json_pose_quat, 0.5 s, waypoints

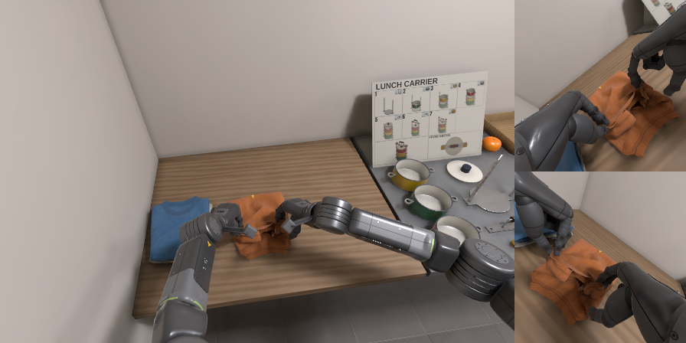R 703 68 49, 9 20 -98, 99 7 11, 42, tips 15 18 124, 24 75 125, 6 75 125, -10 40 66, -22 39 59. L 736 202 62, 8 -19 -98, -89 43 -16, 0, tips 15 -38 125, 23 -47 125, 8 -51 126, -10 -43 56, -22 -42 51. Base. Camera 242 279 764, 69 -20 -69, -32 -95 -4
{"right": {"position": [0.703, 0.068, 0.049], "rotation": [0.035, -0.673, -0.731, -0.106], "gripper": 0.042, "thumb": [0.015, 0.018, 0.124], "index": [0.024, 0.075, 0.125], "middle": [0.006, 0.075, 0.125], "ring": [-0.010, 0.040, 0.066], "little": [-0.022, 0.039, 0.059]}, "left": {"position": [0.736, 0.202, 0.062], "rotation": [0.017, 0.522, -0.846, 0.103], "gripper": 0.000, "thumb": [0.015, -0.038, 0.125], "index": [0.023, -0.047, 0.125], "middle": [0.008, -0.051, 0.126], "ring": [-0.010, -0.043, 0.056], "little": [-0.022, -0.042, 0.051]}, "base": [0.000, 0.000, 0.000]}

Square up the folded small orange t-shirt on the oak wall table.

{"right": {"position": [0.702, 0.070, 0.052], "rotation": [0.035, -0.673, -0.731, -0.105], "gripper": 0.039, "thumb": [0.015, 0.020, 0.124], "index": [0.024, 0.073, 0.125], "middle": [0.006, 0.073, 0.125], "little": [-0.021, 0.039, 0.059]}, "left": {"position": [0.734, 0.202, 0.063], "thumb": [0.017, -0.061, 0.116], "index": [0.021, -0.037, 0.120], "middle": [0.005, -0.039, 0.120], "ring": [-0.010, -0.044, 0.056], "little": [-0.021, -0.041, 0.051]}}
